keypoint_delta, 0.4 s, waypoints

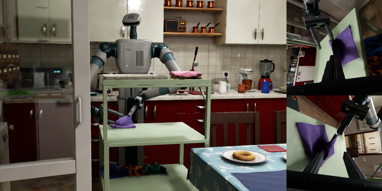R -165 439 2238, 87 34 35, 43 -88 -20, 62. L -100 429 2336, -36 46 -81, -23 80 56, 2. Base. Camera 1301, 0 12 99, 100 -1 0

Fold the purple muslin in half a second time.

R506502489 L500500500501497498499504503 B500500500
